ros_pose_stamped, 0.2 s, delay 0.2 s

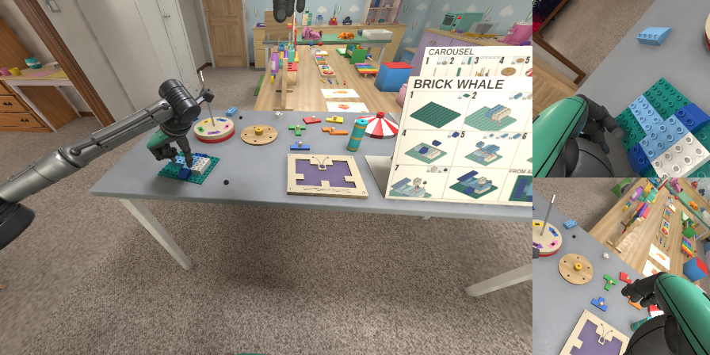R 545 15 394, 0 0 -100, 100 0 0, 96, tips 15 -12 123, 21 106 124, 4 106 125, -13 107 122, -28 104 102. L 611 303 66, 1 -1 -100, -32 -95 0, 27, tips 14 -17 124, 15 -76 125, 6 -43 71, -10 -41 62, -21 -39 56. Base. Head 5 28. Camera 215 8 403, 71 8 -70, 8 -100 -2
right_pose: {position: {x: 0.5445, y: 0.0148, z: 0.3942}, orientation: {x: -0.707, y: -0.707, z: 0.000, w: 0.000}}
right_gripper: {position: 0.0960}
right_thumb: {thumb_x: 0.0149, thumb_y: -0.0120, thumb_z: 0.1231}
right_index: {index_x: 0.0211, index_y: 0.1056, index_z: 0.1242}
right_middle: {middle_x: 0.0039, middle_y: 0.1063, middle_z: 0.1253}
right_ring: {ring_x: -0.0125, ring_y: 0.1067, ring_z: 0.1216}
right_little: {little_x: -0.0282, little_y: 0.1044, little_z: 0.1022}
left_pose: {position: {x: 0.6107, y: 0.3028, z: 0.0662}, orientation: {x: 0.987, y: -0.163, z: 0.006, w: 0.002}}
left_gripper: {position: 0.0274}
left_thumb: {thumb_x: 0.0143, thumb_y: -0.0172, thumb_z: 0.1241}
left_index: {index_x: 0.0147, index_y: -0.0762, index_z: 0.1251}
left_middle: {middle_x: 0.0064, middle_y: -0.0431, middle_z: 0.0708}
left_ring: {ring_x: -0.0098, ring_y: -0.0406, ring_z: 0.0623}
left_little: {little_x: -0.0213, little_y: -0.0390, little_z: 0.0555}
base: {forward: 0.0000, left: 0.0000, turn_left: 0.000}
head: {pan: 0.086, tilt: 0.490}

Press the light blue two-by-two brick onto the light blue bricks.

right_pose: {position: {x: 0.5443, y: 0.0148, z: 0.3942}, orientation: {x: -0.707, y: -0.707, z: 0.000, w: 0.000}}
left_pose: {position: {x: 0.6186, y: 0.2943, z: 0.0872}, orientation: {x: 0.966, y: -0.258, z: 0.003, w: 0.003}}
left_gripper: {position: 0.0280}
left_thumb: {thumb_x: 0.0145, thumb_y: -0.0161, thumb_z: 0.1241}
left_index: {index_x: 0.0147, index_y: -0.0758, index_z: 0.1251}
left_middle: {middle_x: 0.0065, middle_y: -0.0432, middle_z: 0.0735}
left_ring: {ring_x: -0.0099, ring_y: -0.0407, ring_z: 0.0651}
left_little: {little_x: -0.0213, little_y: -0.0390, little_z: 0.0585}
